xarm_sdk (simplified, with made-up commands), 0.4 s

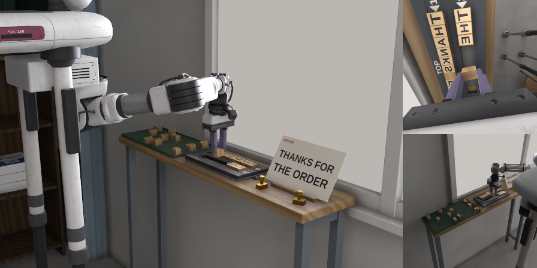R 665 -106 71, 0 0 -100, -99 -12 0, 31. Base. Camera -407 -1441 564, 58 77 -25, 80 -60 0
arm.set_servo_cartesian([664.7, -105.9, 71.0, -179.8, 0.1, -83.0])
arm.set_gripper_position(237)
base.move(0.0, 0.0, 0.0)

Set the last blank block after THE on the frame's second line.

arm.set_servo_cartesian([666.5, -150.3, 61.6, -180.2, -0.2, -90.1])
arm.set_gripper_position(161)
